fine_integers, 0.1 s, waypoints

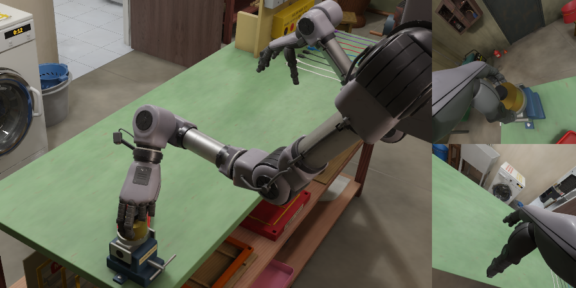R 530 -276 287, 0 0 -100, 100 0 0, 96, tips 15 -12 123, 26 105 124, 5 106 125, -16 106 122, -40 102 103. L 499 325 146, 0 0 -100, 45 -89 0, 65, tips 15 -7 125, 24 -86 125, 5 -86 125, -11 -40 63, -27 -38 57. Base. Camera -201 990 987, 50 -67 -55, -78 -62 6
53024,-27637,28716,22215,22213,4,9600,1501,-1204,12307,2592,10542,12444,500,10633,12533,-1610,10617,12174,-3972,10202,10319,49879,32486,14611,30513,7334,-8,6459,1482,-669,12450,2408,-8626,12536,500,-8630,12539,-1136,-4008,6348,-2711,-3770,5725,0,0,0

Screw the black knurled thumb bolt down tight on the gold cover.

52991,-27648,28707,22215,22213,4,9600,1499,-1201,12307,2592,10539,12445,500,10631,12533,-1610,10615,12175,-3972,10200,10320,49825,32556,17038,30515,7334,-13,6362,1482,-769,12450,2411,-8555,12537,500,-8658,12539,-1141,-4017,6566,-2712,-3766,5887,2,7,1
